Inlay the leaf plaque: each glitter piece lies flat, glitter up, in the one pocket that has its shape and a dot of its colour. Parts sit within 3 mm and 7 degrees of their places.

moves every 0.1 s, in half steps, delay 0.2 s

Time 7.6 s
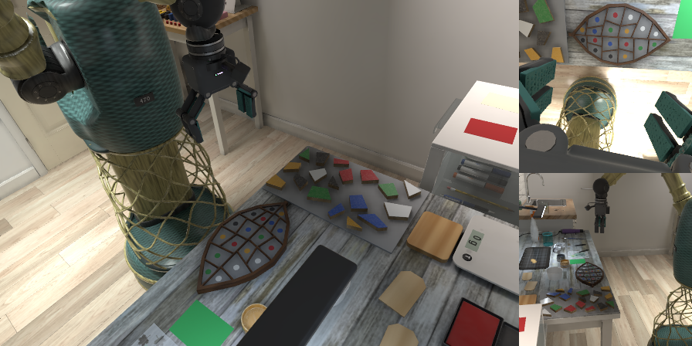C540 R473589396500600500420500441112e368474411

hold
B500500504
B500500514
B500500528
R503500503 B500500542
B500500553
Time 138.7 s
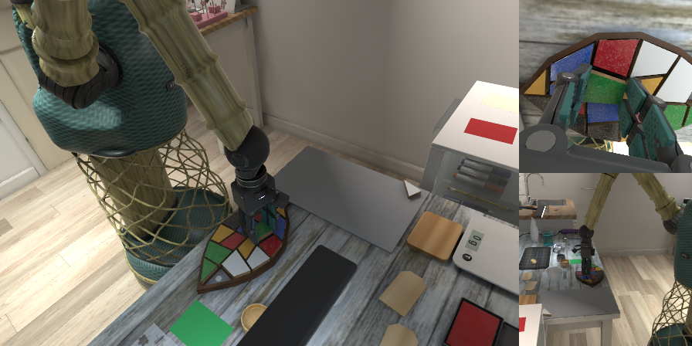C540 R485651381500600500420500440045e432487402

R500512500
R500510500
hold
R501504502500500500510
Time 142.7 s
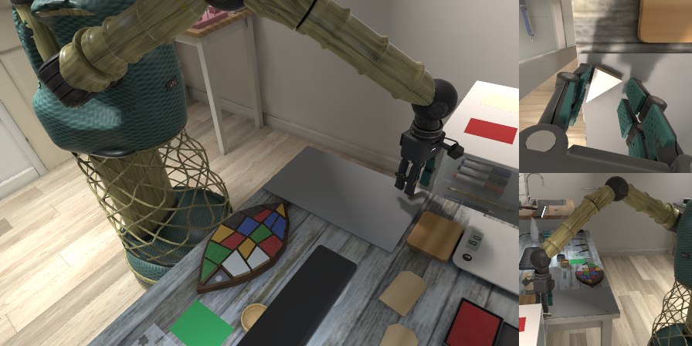C540 R583652410500600500416500446045e483530428

hold
hold
R500508500
R500518500
R500520500
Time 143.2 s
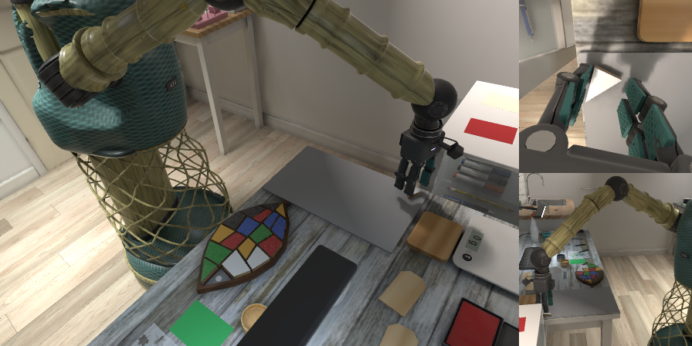C540 R583653410500600500416500446045e483530428

R500516500
R501508502
R501502502500500500489
R500500500
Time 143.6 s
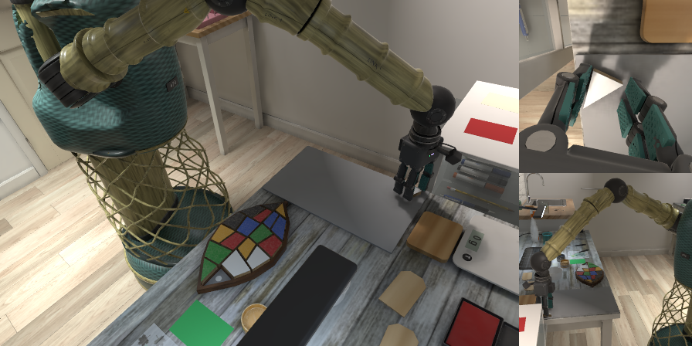C540 R583656410500600500416500446045e484532428

hold
hold
hold
R500492500500500500494
R500482500
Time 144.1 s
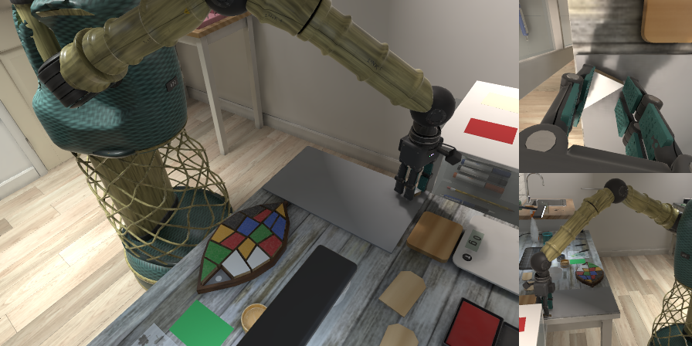C540 R583656410500600500416500446039e484533428

R498474501500500500490
R498472501
R500480500500498500510
hold
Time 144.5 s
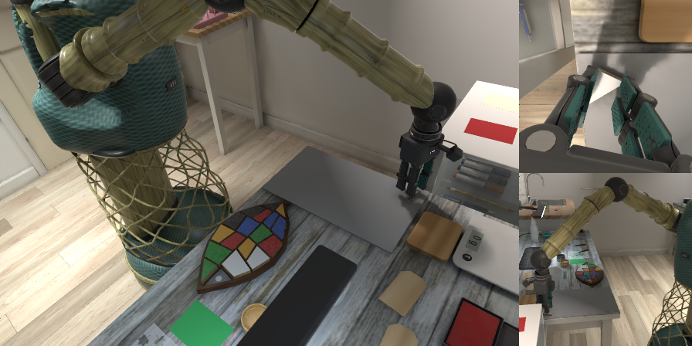C540 R583653410500600500416500446025e483530428

hold
R500510500500500500511
R497518499
R497522499
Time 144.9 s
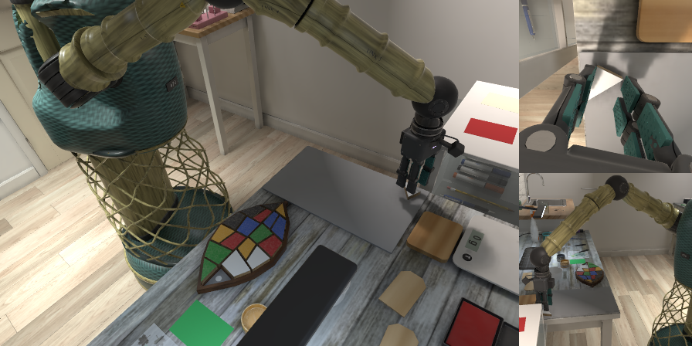C540 R583651410500600500417500445035e483529428

R499520498
R500516500
R500510500
R500506500
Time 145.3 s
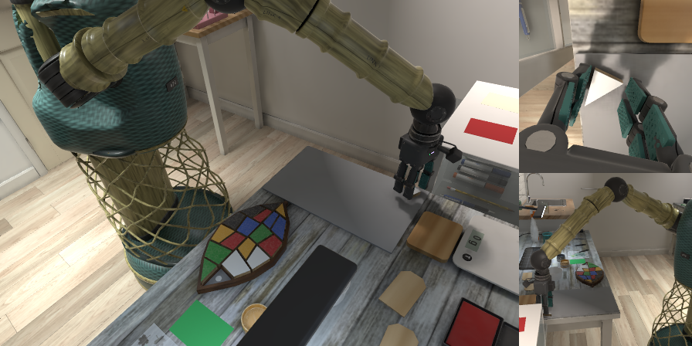C540 R583655410500600500417500445046e484532428

hold
hold
R500500500500500500489
hold
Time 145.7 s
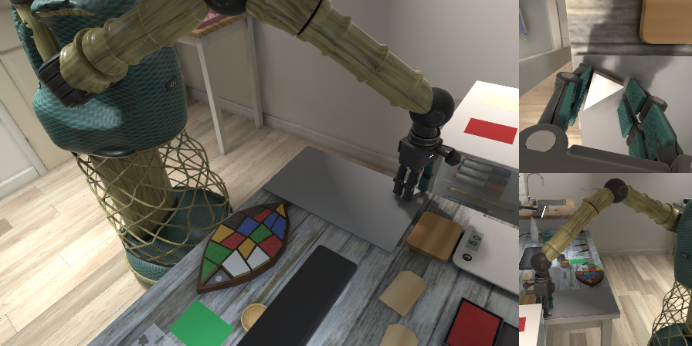C540 R583657409500600500417500445046e484532428

hold
R501500502500500500493
R499498503
R498490501
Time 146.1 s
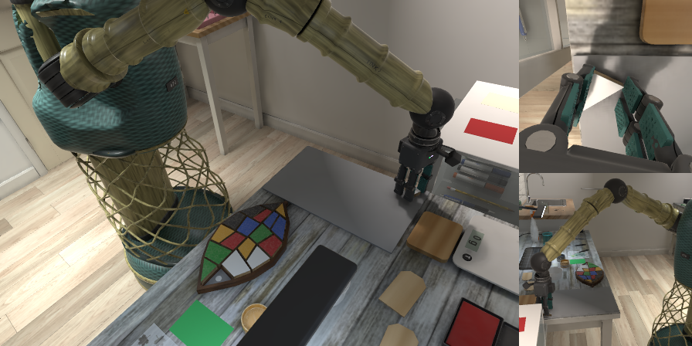C540 R583657409500600500417500445039e484533428

R500480500
R500472500
R500472500
R500482500
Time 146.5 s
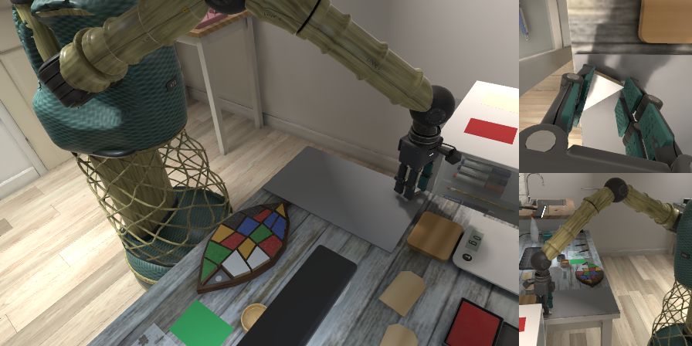C540 R582654410500600500417500445039e483530428

hold
hold
hold
hold
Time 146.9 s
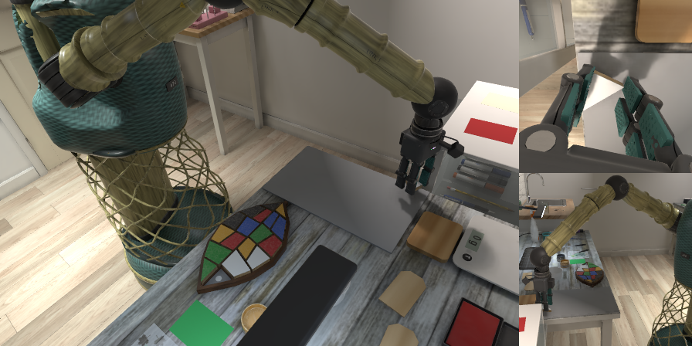C540 R583651409500600500417500445039e483529428

hold
R498500501
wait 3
R490490495500496500500
R475482489500490500500
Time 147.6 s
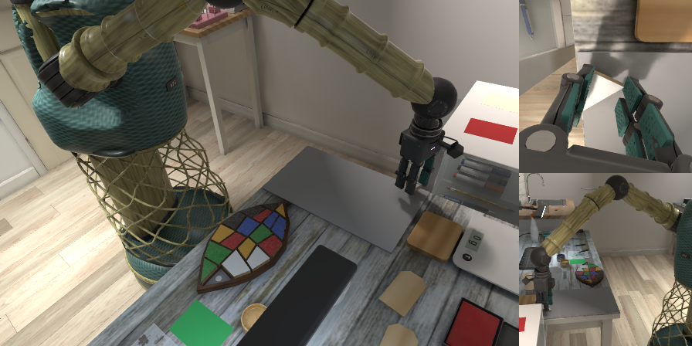C540 R582651410500600500417500445038e482529428

R453482478500480500500
R431490468500470500500
R410494456500460500500
R396496452501452502500
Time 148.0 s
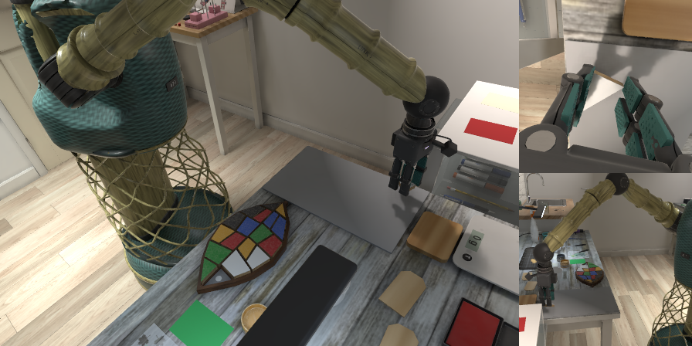C540 R573648405501600500425500433038e476521423

R389498450501450502500e429450424
R388500448501450502500e425456424
R388500448499450503500e423462426
R388500448499450503500e420468429
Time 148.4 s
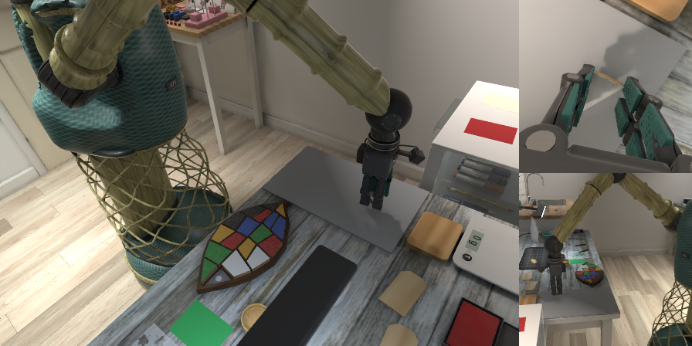C540 R552648396501600500451501413038e465512412

R388500448501450502500
R388500448501452502500
R388500448499452503500
R388498448499450503500
